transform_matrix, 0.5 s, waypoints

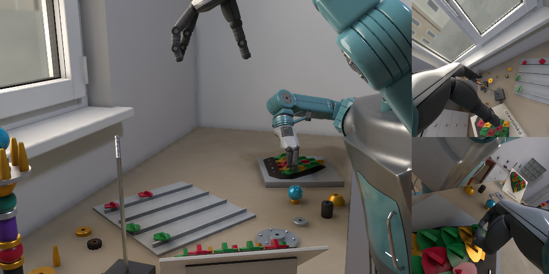R 291 -329 36, -9 7 -99, 15 99 5, 0, tips 18 36 106, 19 53 109, 7 44 63. L 561 87 416, 0 0 -100, -100 0 0, 96, tips 15 12 123, 21 -106 124, 4 -106 125. Base. Camera 618 846 464, -5 -96 -26, -100 6 -1
right matrix: -0.984 0.150 -0.094 0.291 0.144 0.987 0.066 -0.329 0.103 0.052 -0.993 0.036; gripper: 0.000; thumb: 0.018 0.036 0.106; index: 0.019 0.053 0.109; middle: 0.007 0.044 0.063
left matrix: 0.001 -1.000 0.000 0.561 -1.000 -0.001 0.000 0.087 0.000 0.000 -1.000 0.416; gripper: 0.096; thumb: 0.015 0.012 0.123; index: 0.021 -0.106 0.124; middle: 0.004 -0.106 0.125
base: 0.000 0.000 0.000

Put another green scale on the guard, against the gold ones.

right matrix: -0.986 0.148 -0.078 0.302 0.142 0.986 0.085 -0.330 0.089 0.073 -0.993 0.038; gripper: 0.012; thumb: 0.018 0.026 0.107; index: 0.018 0.063 0.108; middle: 0.007 0.044 0.069
left matrix: 0.000 -1.000 0.002 0.561 -1.000 0.000 -0.001 0.087 0.001 -0.002 -1.000 0.416
